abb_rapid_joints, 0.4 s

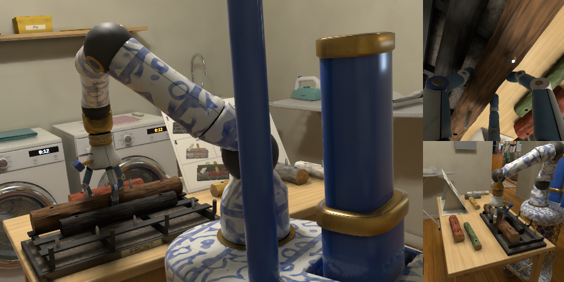R joints -44 45 -60 102 44 61 -14, 523 13 82, -1 0 -100, 95 -33 -1, 58, tips 0 -46 147, 27 18 146, -27 18 146. Torso joints 482. Base. Camera -459 715 452, 64 -74 -20, -77 -64 -9
MoveAbsJ [-44.0,44.9,-60.4,101.8,44.4,61.2,-13.8], vmax, fine, tool0;
g_MoveTo 58.5;
Set_thumb [0.0,-46.3,147.0];
Set_index [27.5,17.7,145.6];
Set_middle [-27.5,17.8,145.5];
Set_torso [481.8];
Set_base [0.0,0.0,0.0];

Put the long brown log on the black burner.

MoveAbsJ [-44.1,44.6,-60.5,101.6,44.1,61.6,-13.5], vmax, fine, tool0;
g_MoveTo 61.5;
Set_thumb [0.0,-47.7,147.0];
Set_index [28.3,17.8,145.6];
Set_middle [-29.4,18.5,145.6];
Set_base [0.1,0.0,0.0];
